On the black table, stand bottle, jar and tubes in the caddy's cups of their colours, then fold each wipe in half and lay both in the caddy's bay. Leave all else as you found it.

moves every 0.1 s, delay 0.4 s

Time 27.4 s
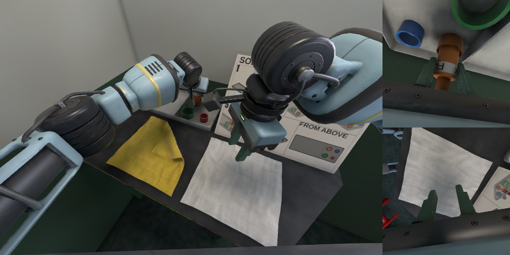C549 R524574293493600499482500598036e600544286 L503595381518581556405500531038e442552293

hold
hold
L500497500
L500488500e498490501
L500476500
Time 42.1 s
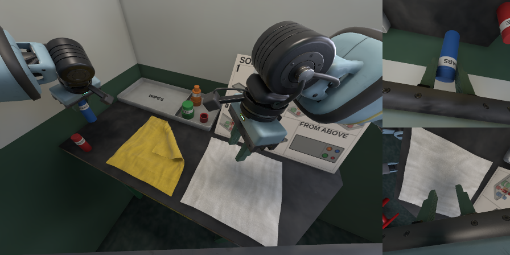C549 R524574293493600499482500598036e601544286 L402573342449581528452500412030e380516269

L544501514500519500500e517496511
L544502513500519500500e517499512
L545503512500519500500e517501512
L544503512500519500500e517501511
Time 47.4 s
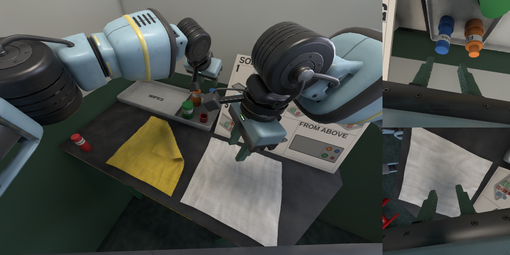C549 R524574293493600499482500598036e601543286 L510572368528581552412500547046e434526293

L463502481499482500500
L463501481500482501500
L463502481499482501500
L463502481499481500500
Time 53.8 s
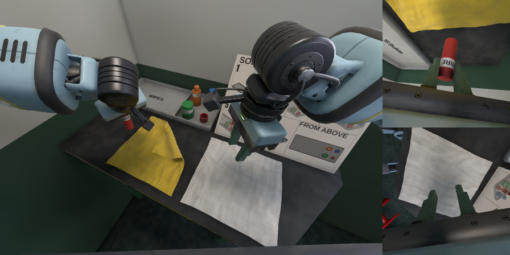C549 R524574293494600499482500598036e600543286 L447581332466581547419500441024e398515281

L543503513500518499500
L543502512500518500500e523503508
L543502512500518500500e523502507
L544502513500518500500e523505507
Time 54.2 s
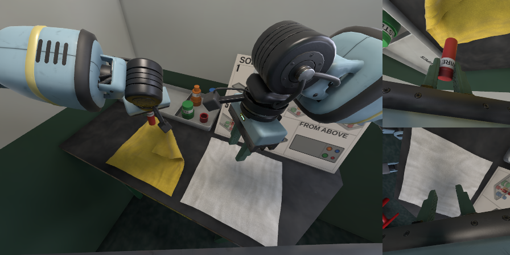C549 R524574293493600499482500598036e600543286 L466582338480581555406500466024e408517286

L544502513500518499500e523508507
L544502512501518499500e523508506
L542502511501517499500
L539503510500516500500
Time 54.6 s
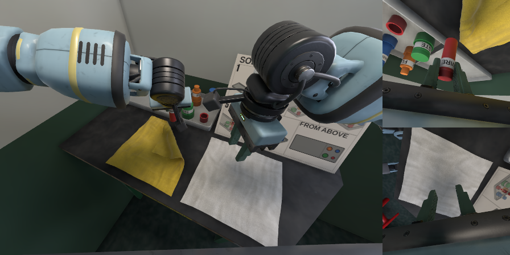C549 R524574293493600499482500598036e600543286 L485583344495581558400500492024e418519289

L530504508500512500500
L519504505500508500500
L509503502500504500500
hold
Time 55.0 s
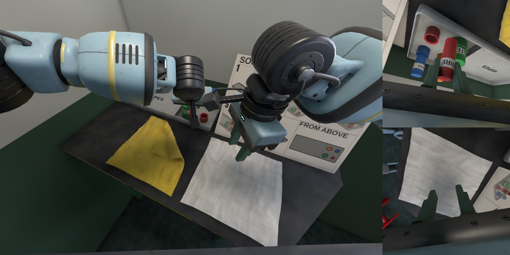C549 R524574293494600499482500598036e600543286 L503584349511581557402500519024e428523292

hold
hold
L501501506
L502503511
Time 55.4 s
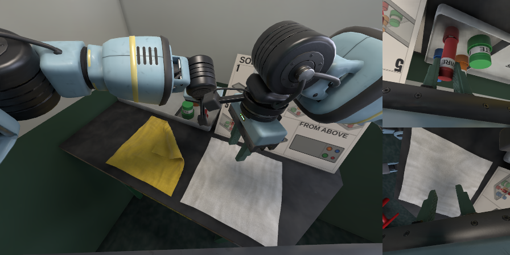C549 R524574293493600499482500598036e601543286 L511585351517581556404500529024e432525292

L502508509e506505501
L500512505e502506501
L500514502e501506501
L500514501e502506501
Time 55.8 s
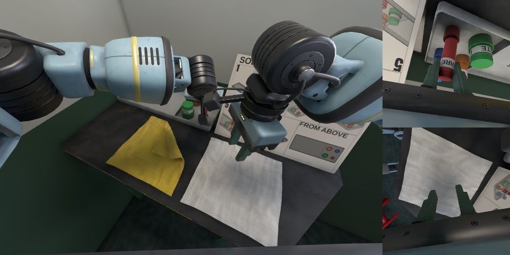C549 R524574293493600499482500598036e601543286 L511586353517581556404500529024e433526293

L500514500
L500511500
L500506500
hold
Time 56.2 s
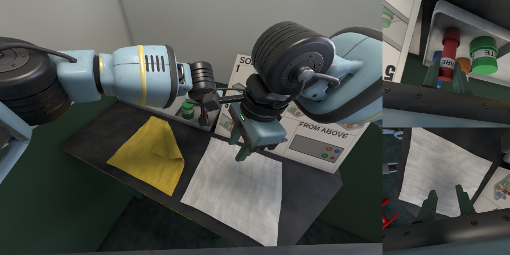C549 R524574293493600499482500598036e601543286 L511591355517581556404500529024e434529293

hold
L500501501500500499517
hold
hold
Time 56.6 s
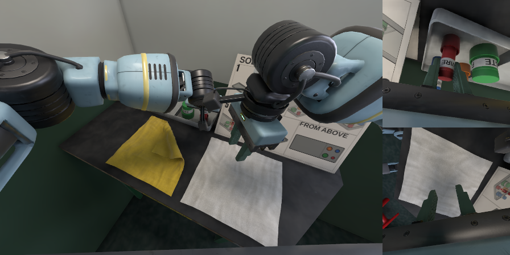C549 R524574293493600499482500598036e601543286 L511594354516581556404500529024e434530293

hold
hold
hold
hold
hold
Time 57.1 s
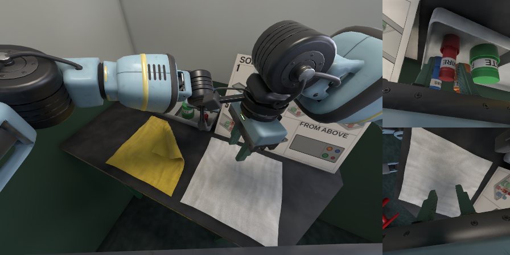C549 R524574293493600499482500598036e601543286 L511595355517581556404501529041e434531293

L500494500
L500483500
L499470499500500500495
L497460498499499500500e496477496
Re499502500 L487464496497495500500e492476495
L474480491493490500500
L464496486490486500500
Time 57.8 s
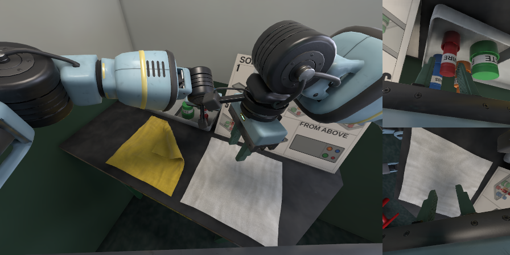C549 R524574293493600499482500598036e601543286 L511589355517581556404501529041e433527293

L461501485490485500500
L462505484490485500500e477497496
L463505484489485499500e477496495
R496501502500502501464e498497501 L464505483489485499500e477497495
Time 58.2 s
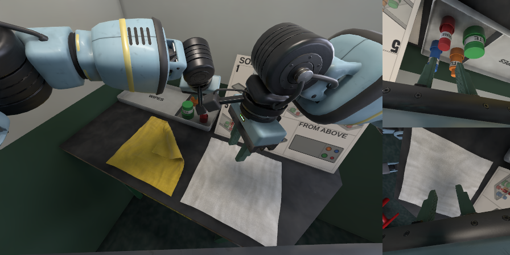C549 R524574293493600499482500598036e600544286 L503578352512585552402502518036e426521291

R487503505501505502500e495491503 L464506481490485500500e478499495
R477507508501509503500e488492507 L464508480489485500500e476500494
R468510512501512504500e480499510 L465508479489485500500
R462512515502515505500 L467509478490485500500
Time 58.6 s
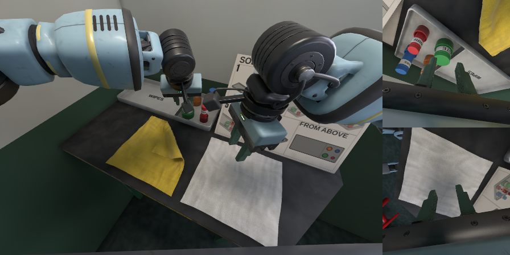C549 R523574293493600499483500599036e600544286 L487579345502592539400505495036e416519289

R459513516502516506500 L469510476490485500500
R459513516502516506500 L469510475489485500500
R459513516502516506500 L469510475489485499500
R459512516502517506500 L470511475490486499500
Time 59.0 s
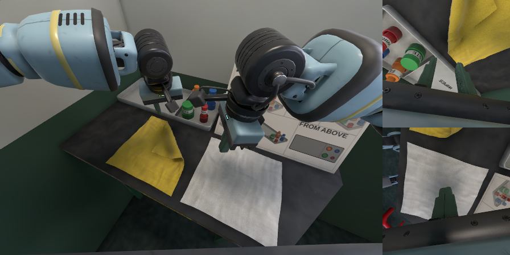C549 R512577297488599502498498600000e592543290 L472583336496597524404503472036e406520286

R458512517502517507500 L470511474490485500500e477503488
R458513517502516507500 L470510474489485500500
R459513516502516506500 L470509475489485500500
R462517515502516506500 L471514476490486500500
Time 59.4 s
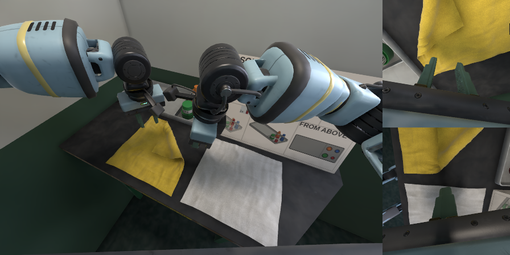C549 R494583304481598508523497597000e578546294 L458587325493599508413498451036e395523282

R465524514502514505500 L473521478491487500500
R476526510502510504500 L481525483493491500500
R487523505 L490524491496495500500
R497516502501502501500 L497517497
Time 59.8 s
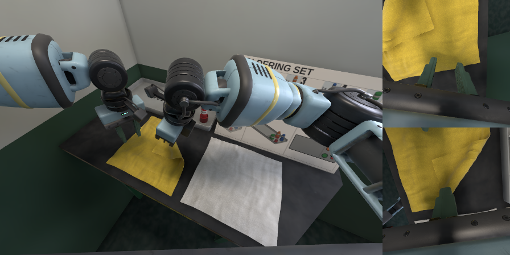C549 R476589311475596516546498589000e565551296 L445592314494599491426489434036e384525276

R500508500
hold
hold
hold
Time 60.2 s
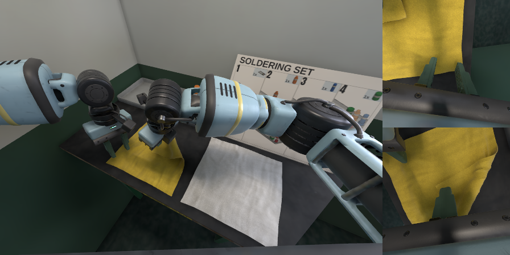C549 R468599315473594520557498582000e559556295 L438602308495598481434483427036e380531274

R500504500 L501503500
R498513500 L501509500
R497520499 L500512500
R498520499 L499512500
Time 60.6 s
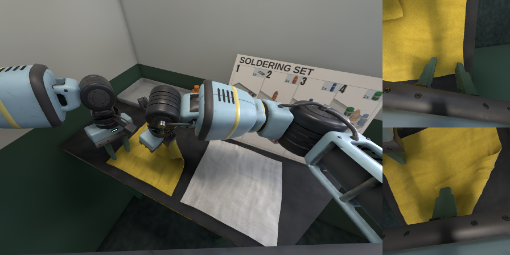C549 R468600315473594521557498582000e559557295 L438603308495598482434483427036e380531274

R498515499 L500509499
hold
R504508501 L500505500
R512506503 L500504500
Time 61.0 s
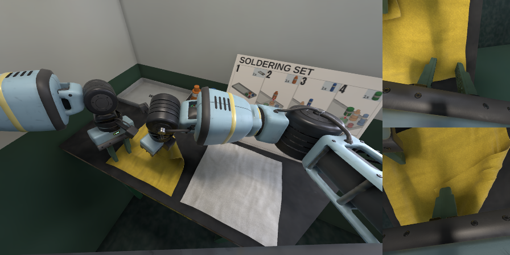C549 R467606315473594521557498582000e558560295 L438606308495598482434484427035e381533274

R519506506 L500503500
R523507509 L500503500499500500500
R523507510
R524507510 L500502500
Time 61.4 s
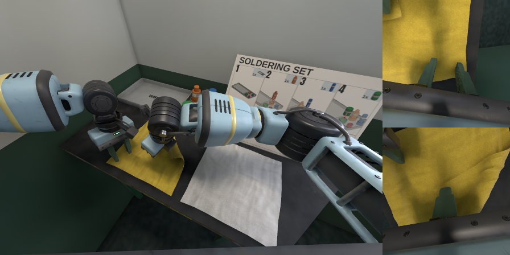C549 R468606315472594522557498582000e561560295 L438606308496598483434484427036e381533275

R524507509
R524508510
R524508510
R524508509
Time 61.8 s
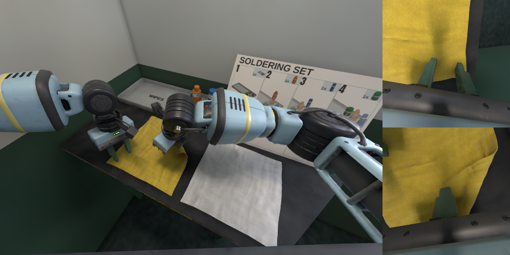C549 R476606319472594521557498582000e569560294 L438606308496598482434484427036e380533274

R525508509 L500503501
R525508510
R525508510
R524508510
